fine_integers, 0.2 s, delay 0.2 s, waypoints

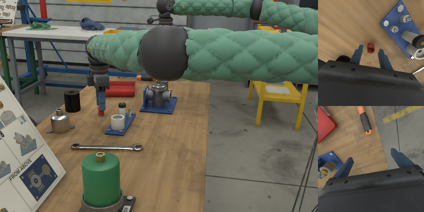R 821 -379 162, 0 0 -100, 0 -100 0, 110. L 918 111 44, 0 1 -100, -62 79 1, 45. Camera 399 1098 467, 27 -89 -36, -95 -30 2
82150,-37875,16167,31412,-13,-34,11000,91823,11143,4430,-10267,29687,87,4487

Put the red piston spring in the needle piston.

82150,-37869,16173,31402,-14,-19,11000,91917,11116,2581,-10221,29651,52,4487
